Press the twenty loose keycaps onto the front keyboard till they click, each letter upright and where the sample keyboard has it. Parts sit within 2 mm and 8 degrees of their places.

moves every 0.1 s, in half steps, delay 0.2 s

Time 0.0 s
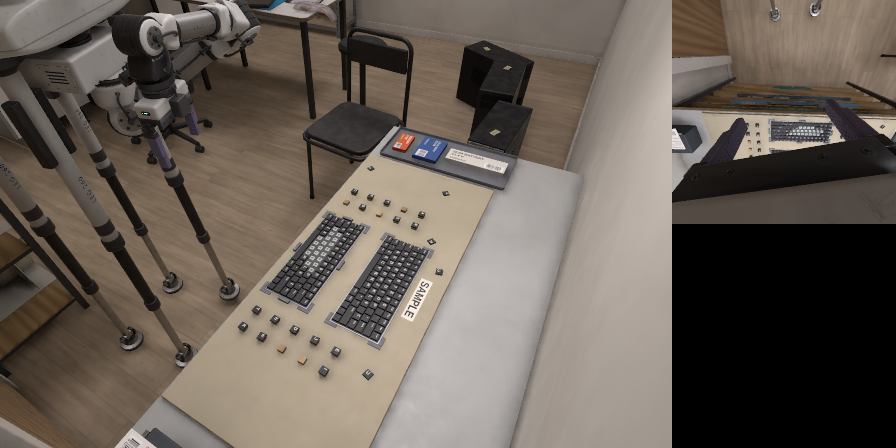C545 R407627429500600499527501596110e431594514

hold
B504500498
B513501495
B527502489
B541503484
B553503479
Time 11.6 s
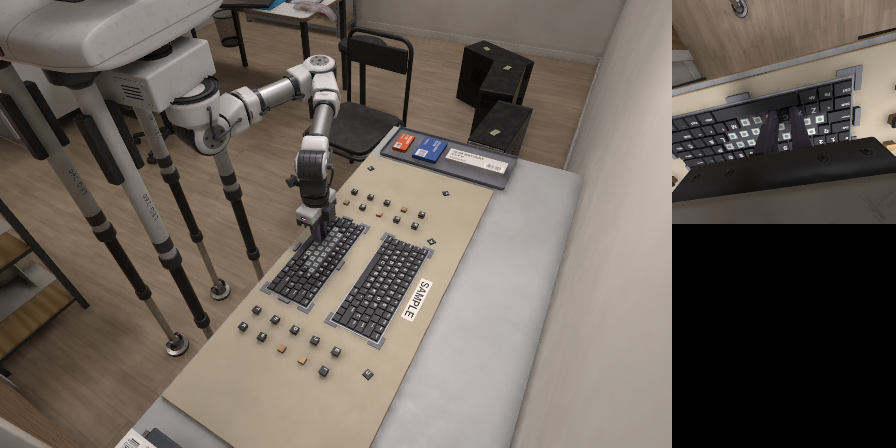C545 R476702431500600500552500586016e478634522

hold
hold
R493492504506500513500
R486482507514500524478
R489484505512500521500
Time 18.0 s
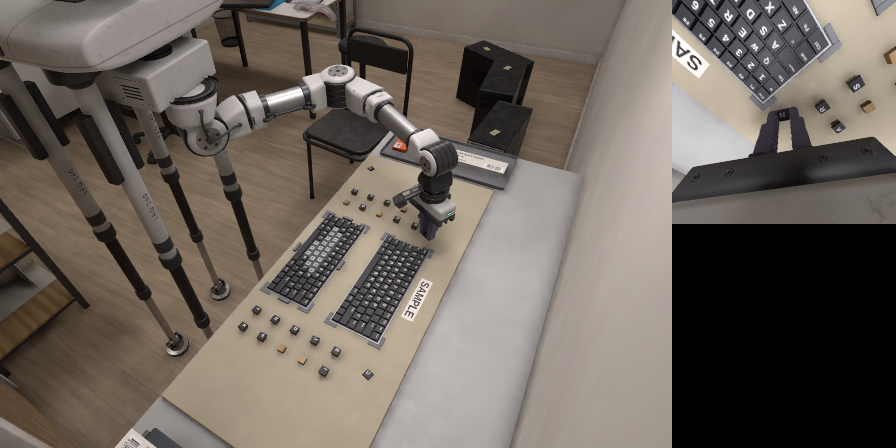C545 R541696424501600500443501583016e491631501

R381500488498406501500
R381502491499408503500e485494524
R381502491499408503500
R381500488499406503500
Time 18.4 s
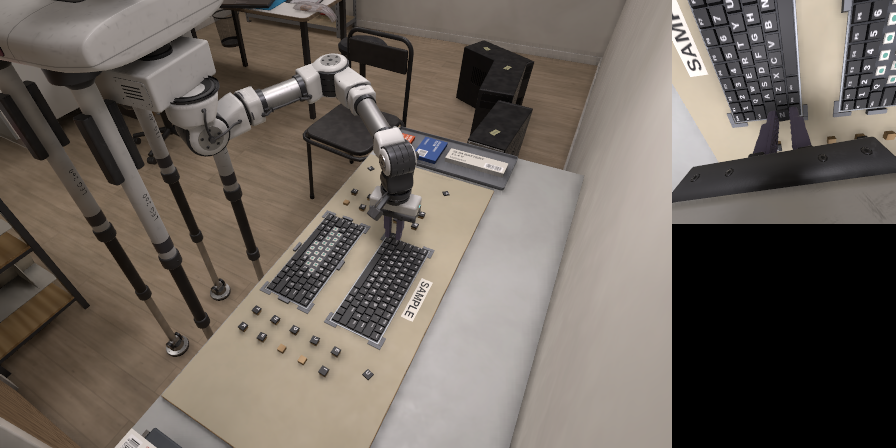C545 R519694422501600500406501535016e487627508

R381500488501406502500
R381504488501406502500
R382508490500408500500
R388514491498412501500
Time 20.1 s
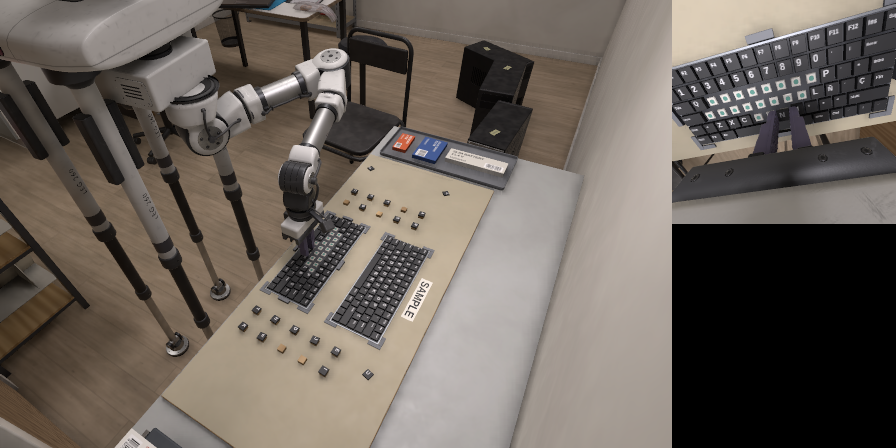C545 R468701418501600500448500414016e488624506

R499502498500500500505
hold
R500500500
hold
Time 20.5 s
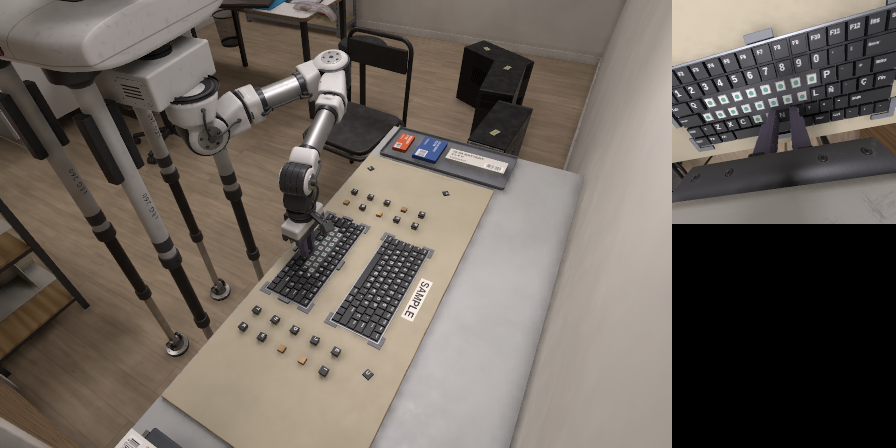C545 R468702418501600500448500414016e488625506

hold
hold
R493492504507500514500e502506496
R488482511515500526478e506506494
R490484507512500521500
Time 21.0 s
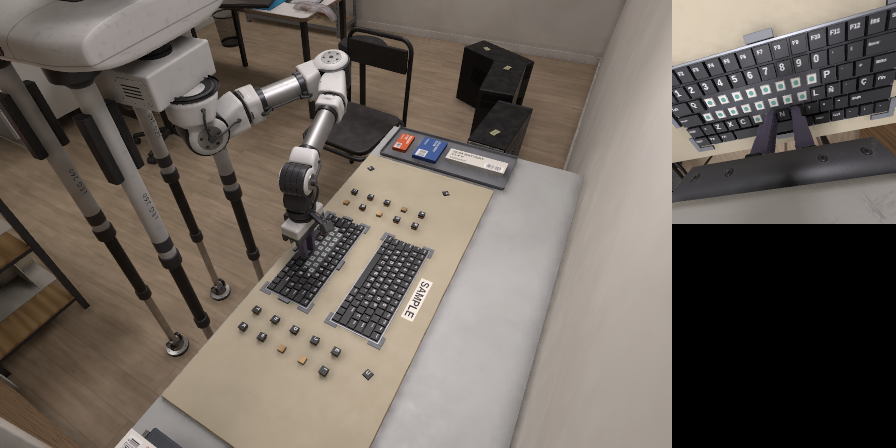C545 R468702418501600500448500414021e488625506

hold
R498500501501500502500
hold
hold
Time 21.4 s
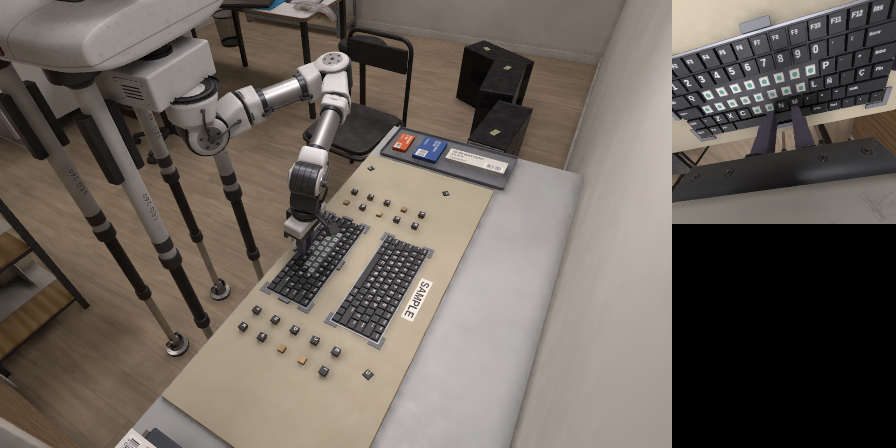C545 R466699420489599507448500414021e489625505

hold
hold
hold
hold
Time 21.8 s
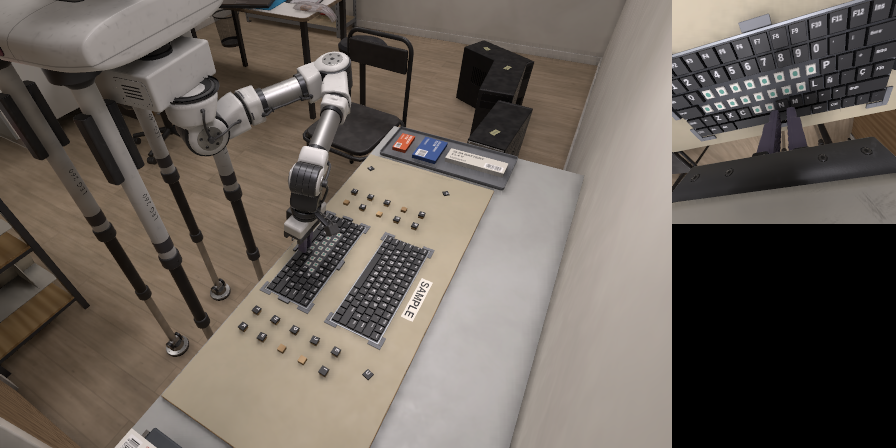C545 R466699420488599507448500414003e489625505

R500500500501500502500
R500506500504500507500
R500514500506500513500
R502520499
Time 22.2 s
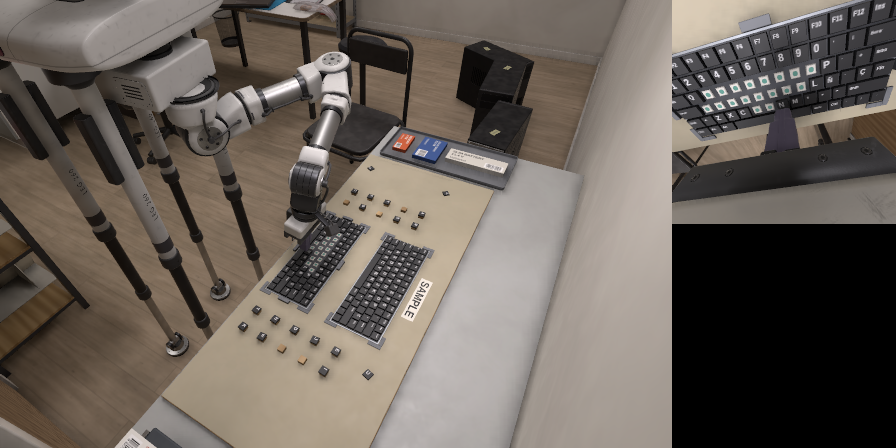C545 R466699420487599508448500414000e489625505

R499522498502500503500
R499518498
R500520500
hold
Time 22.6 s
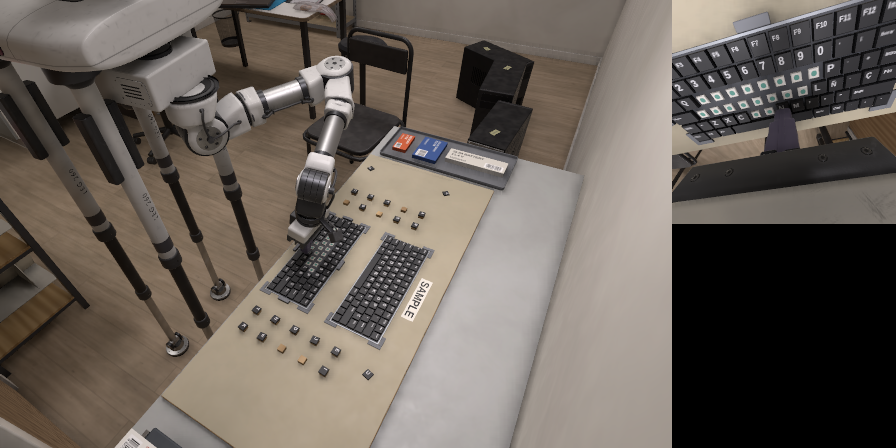C545 R466701420482598510448500414000e490628503

hold
R500500500
R502484496500502500532
R511468473494516499500
R522460447491534497500
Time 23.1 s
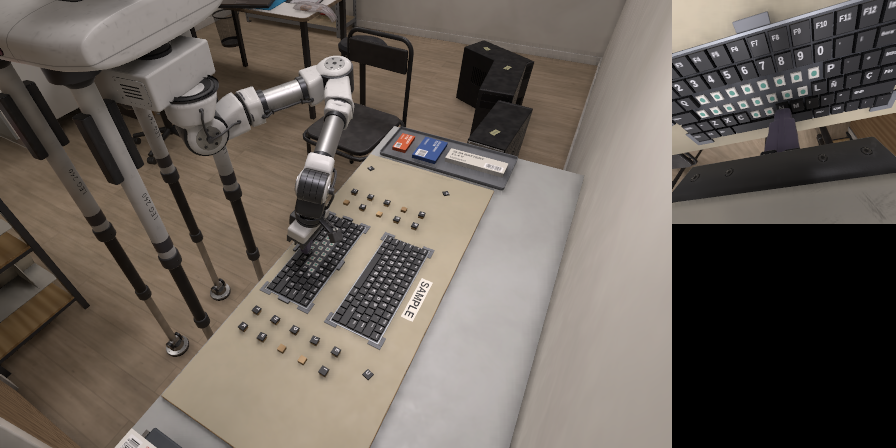C545 R466702420483598511448500414000e490627503

R536468421487552495500
R543482403486562493500
R545492395484568491500
R546496392486568490500
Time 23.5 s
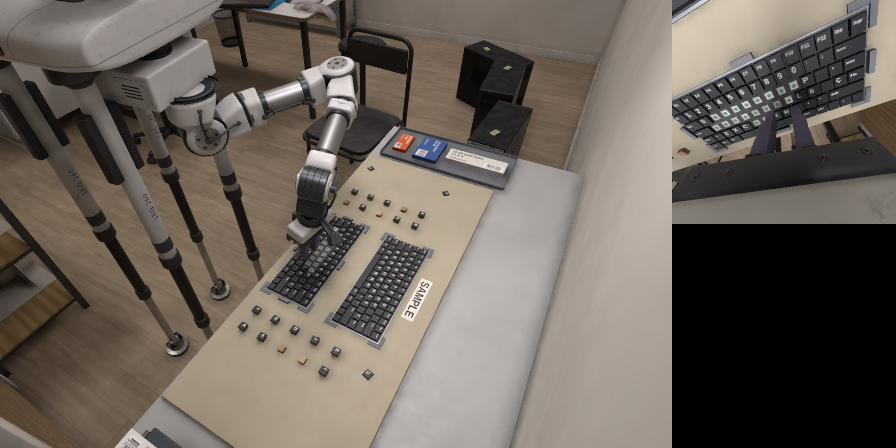C545 R469696413485599509436497423022e493625495

R547500394487568487500
R548500393488570489500
R547500394492570491500
R547500394494570494500
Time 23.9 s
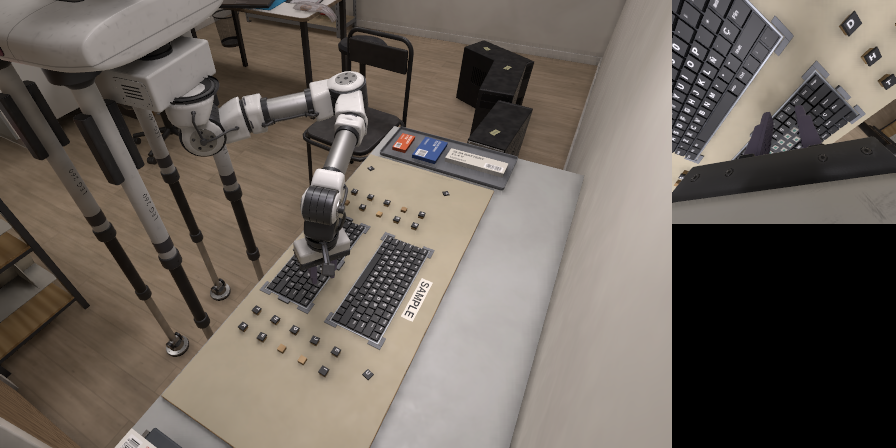C545 R479694389495600503406497467032e497627477

R548500393496568498500
R548500393499568498500
R547500391499570498500
R547504394499568498500
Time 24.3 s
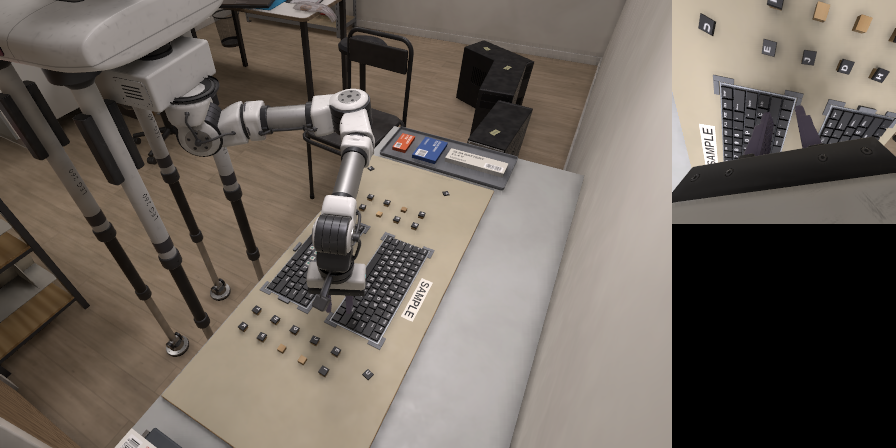C545 R488694367499600500401499515032e498629458

R543506403497562499500
R538510417497554499500
R528510441499540498500
R516508463499524498500
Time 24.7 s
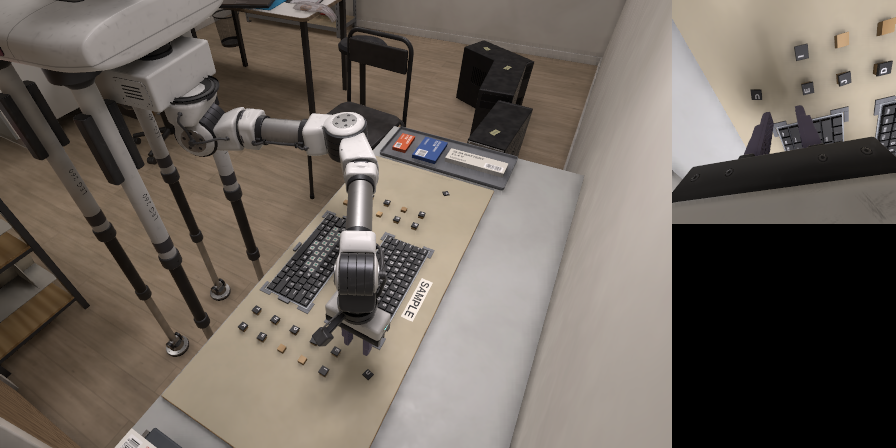C545 R496695346499600501419499558032e494631437

R509504484499510498500
R504502495
hold
hold
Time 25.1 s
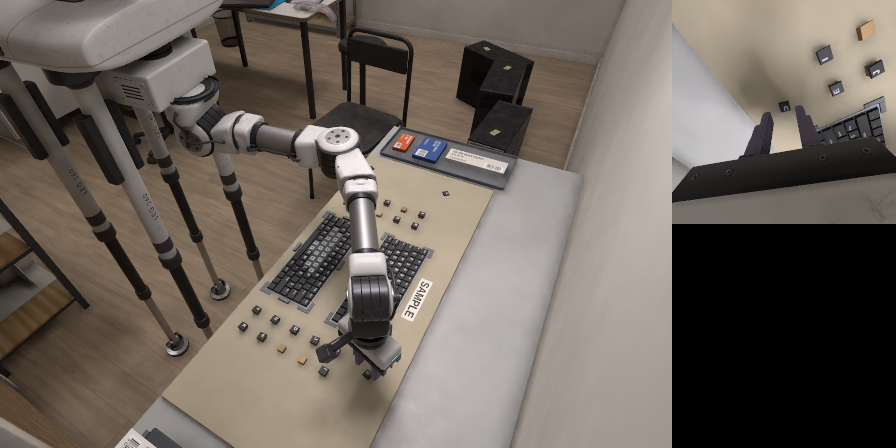C545 R500696337500600500432499574032e491633428

R501518502
R499534503
R499540503
R499530503
R498518501
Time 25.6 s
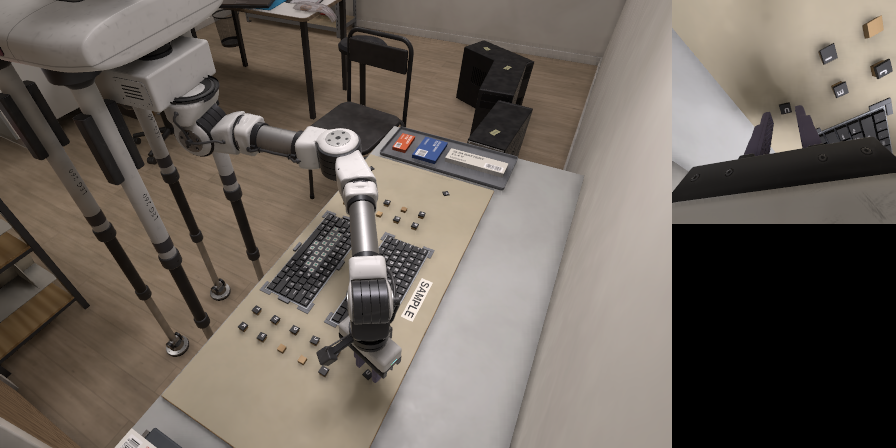C545 R500698337500600500432500573032e491635428

R500510500
R500504500
hold
hold
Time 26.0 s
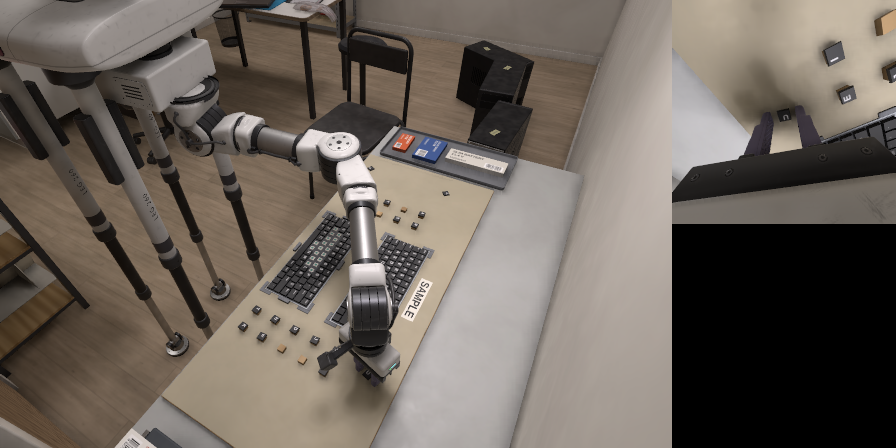C545 R500704338500600500432500573032e491637429

R500502500
R500500500500500500483
hold
hold
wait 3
